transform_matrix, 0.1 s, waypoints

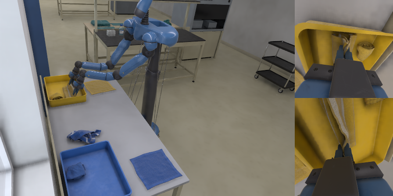R 680 -249 894, 40 0 -91, 91 0 40, 10. L 680 -48 894, 40 1 -91, 91 0 40, 8. Base. Camera 953 1785 2045, -43 -73 -54, -89 44 11
right matrix: 0.002 0.915 0.404 0.680 1.000 -0.001 -0.002 -0.249 -0.001 0.404 -0.915 0.894; gripper: 0.010
left matrix: -0.006 0.914 0.405 0.680 1.000 0.004 0.005 -0.048 0.003 0.405 -0.914 0.894; gripper: 0.008
base: 0.000 0.000 0.000

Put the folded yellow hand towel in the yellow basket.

right matrix: 0.001 0.957 0.289 0.664 1.000 -0.003 0.004 -0.248 0.005 0.289 -0.957 0.873; gripper: 0.007
left matrix: -0.005 0.953 0.302 0.664 1.000 0.004 0.006 -0.047 0.004 0.302 -0.953 0.872; gripper: 0.006
base: 0.000 -0.001 0.000
